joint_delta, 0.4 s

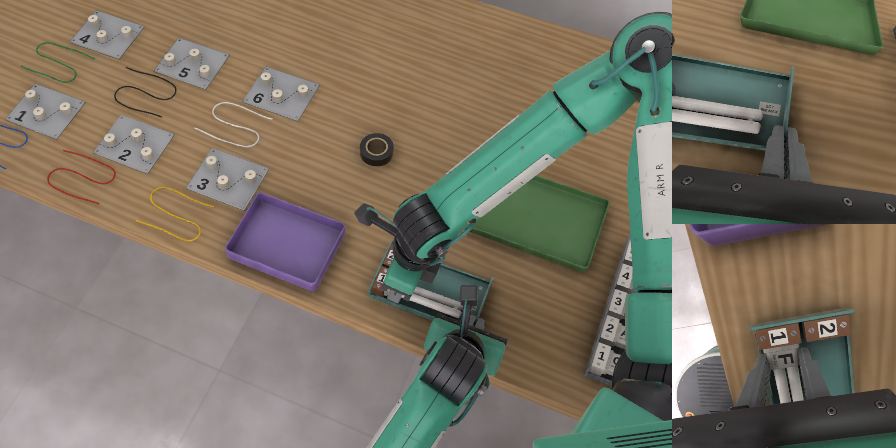R joints -49 129 27 126 -93 48 52, 481 -306 28, 14 3 -99, 21 -98 0, 31. L joints 40 -10 -74 105 -150 76 15, 345 -317 23, 14 -69 -71, -98 -20 0, 2. Torso joints 538. Camera 182 247 1229, 32 -42 -85, -81 -58 -2

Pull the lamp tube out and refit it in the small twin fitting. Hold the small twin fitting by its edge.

R506493494510493502504470 L500500500500500500500498
